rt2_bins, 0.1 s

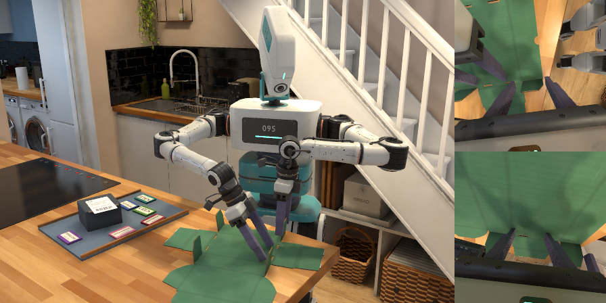R 509 84 949, 0 52 -85, -100 0 -1, 74. L 398 109 975, 0 -7 -100, -100 0 0, 74. Base. Camera 1602 374 1608, -90 -33 -30, -34 94 -2

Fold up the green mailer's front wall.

0 127 128 127 127 128 128 107 132 128 130 128 128 128 108 128 128 128
